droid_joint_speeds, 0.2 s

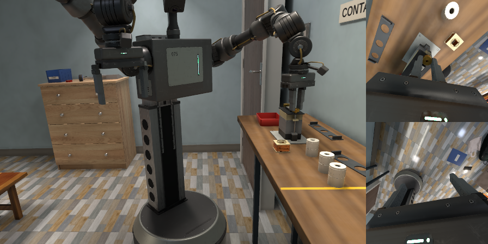R joints -23 136 20 106 -66 37 131, 448 -472 1064, 0 0 -100, 0 -100 0, 110. L joints 113 5 -119 71 -72 30 -44, 612 113 955, 0 0 -100, -33 -95 0, 22. Torso joints 659. Base. Camera 1037 -747 1160, -76 60 -27, 63 78 -5

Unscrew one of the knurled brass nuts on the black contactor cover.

[0.00, 0.01, 0.00, -0.01, 0.00, 0.01, 0.00, 0.00, 0.01, 0.00, -0.02, 0.01, 0.03, 0.01, 2.06, 1.00, -0.002, 0.000, 0.000, 0.00]
